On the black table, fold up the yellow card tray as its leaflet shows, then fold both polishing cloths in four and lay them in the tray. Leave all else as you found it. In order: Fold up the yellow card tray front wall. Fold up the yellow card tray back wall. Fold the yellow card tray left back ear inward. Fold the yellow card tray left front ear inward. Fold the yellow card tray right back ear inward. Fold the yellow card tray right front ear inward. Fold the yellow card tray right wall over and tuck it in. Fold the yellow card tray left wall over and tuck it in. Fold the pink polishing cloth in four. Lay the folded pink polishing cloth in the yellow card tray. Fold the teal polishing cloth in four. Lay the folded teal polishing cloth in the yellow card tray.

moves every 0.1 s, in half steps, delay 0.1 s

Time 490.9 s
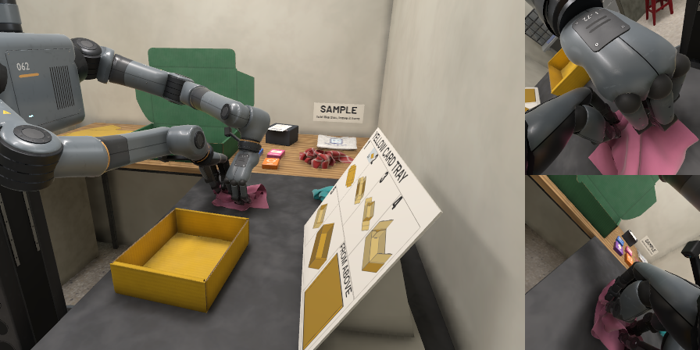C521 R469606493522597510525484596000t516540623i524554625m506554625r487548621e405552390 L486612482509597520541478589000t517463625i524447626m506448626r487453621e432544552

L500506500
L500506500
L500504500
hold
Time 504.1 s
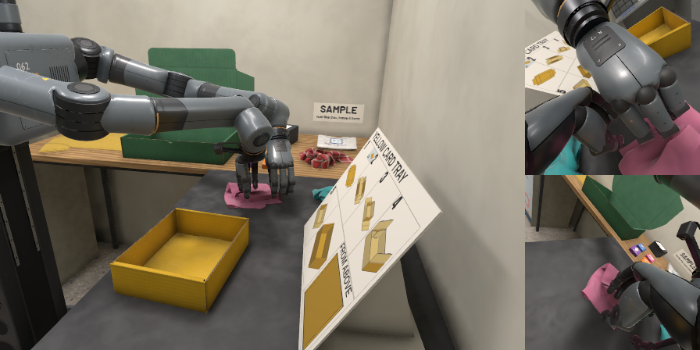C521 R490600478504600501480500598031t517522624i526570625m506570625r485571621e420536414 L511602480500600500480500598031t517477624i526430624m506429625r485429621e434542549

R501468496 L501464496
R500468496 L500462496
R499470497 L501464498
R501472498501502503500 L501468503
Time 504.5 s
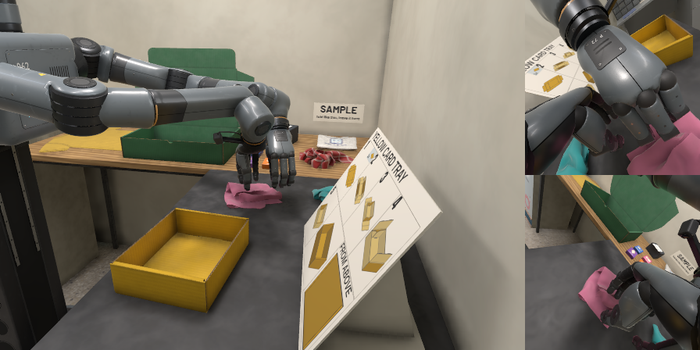C521 R490594478504600500480500598031t517522624i526570625m506570625r485571621e420534412 L512594479500600500480500598031t517477624i526430624m506429625r485429621e434539550

R500478500501508503500 L509466521500492500500
R500482500501516503500e500486478 L517464541500484500500
R500484500499522504500 L518462554500478500500e493478542
R501484498499522504500 L518462556500478500500
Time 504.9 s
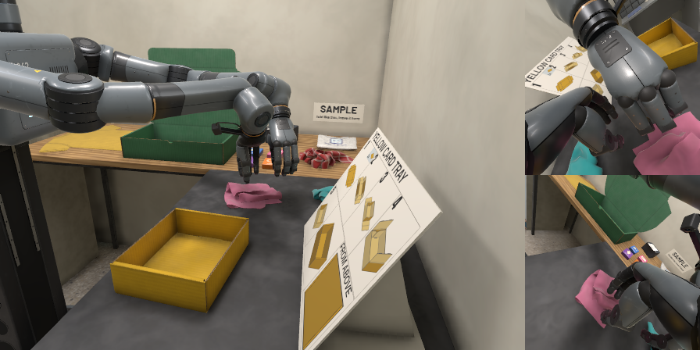C521 R491589477502600501489500599031t517522624i526570625m506570625r485571621e420531408 L514587485500600500472500596031t517477624i526430624m506429625r485429621e434536556

R501490498501522503500 L518464556500478500500
R501496498501522503500 L516468555500478500500
R503500499499524502500 L511472555500476500500
R502500501500524500500 L507474556498476499500
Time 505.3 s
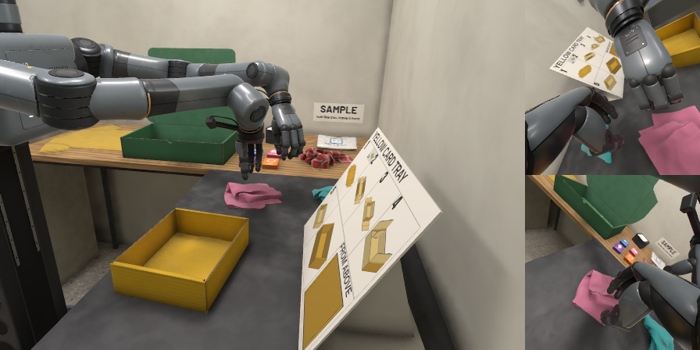C521 R491587477500600500505500600031t517522624i526570625m506570625r485571621e419530404 L518579497500600500456500590031t517477624i526430624m506429625r485429621e431533564

R502498501501524498500 L504476557498476499500
R504500501501522498500 L503478555496474499500
R504502500500522500500 L502480552497474497500
R506502500500522500500 L501482554497474497500
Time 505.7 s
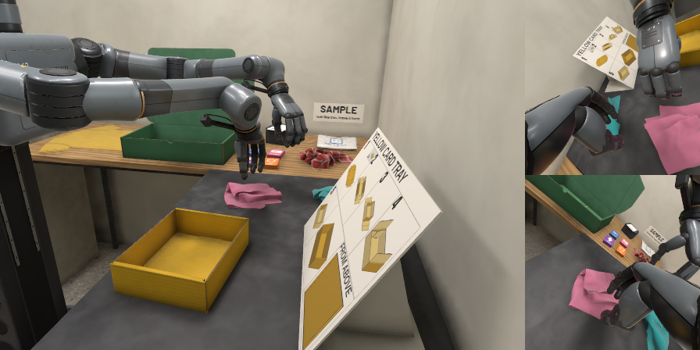C521 R491587477500600500523500597031t517522624i526570625m506570625r485571621e418530400 L519574509502600498440502580031t517477624i526430624m506429625r485429621e426531573

R506502500500522500500 L502482552497474497500
R506502500500520500500 L501484549499476497500e477484534
R506504500500520500500 L499486547499478497500e475486531
R508504501501520498500 L498488544497478497500e476488529
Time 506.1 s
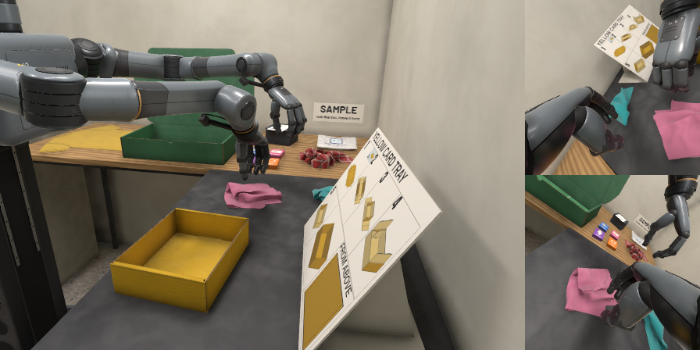C521 R493588477500600500538500593031t517522624i526570625m506570625r485571621e417529399 L519571520504600497426505568031t517477624i526430624m506429625r485429621e421529581

R508504501501518498500 L498492540496478499500
R506504502500516500500 L498492540498480499500
R506504500500514500500 L499496536499484497500
R506506500500512500500 L500496530499486497500
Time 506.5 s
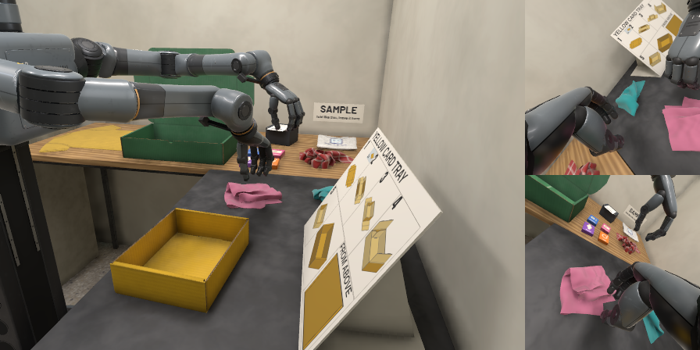C521 R494589478500600500550500587031t517522624i526570625m506570625r485571621e417528398 L519569529506600496417508555031t517477624i526430624m506429625r485429621e416527586

R503504499500508500500 L497498518498490499500
hold
hold
R500500500
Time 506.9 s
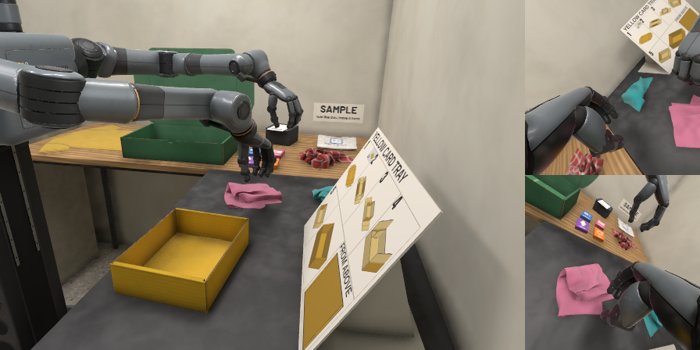C521 R495590478500600500554500584031t517522624i526570625m506570625r485571621e417528398 L519568532508600495414509550031t517477624i526430624m506429625r485429621e415527587

R502502501t500498500i500503500m500503500r500503500
R507510505501504498500t500492500i501508500m500508500r499508500
R514520508501506498500t500491500i501509500m500509500r499509500
R522530510501510498500e508510524
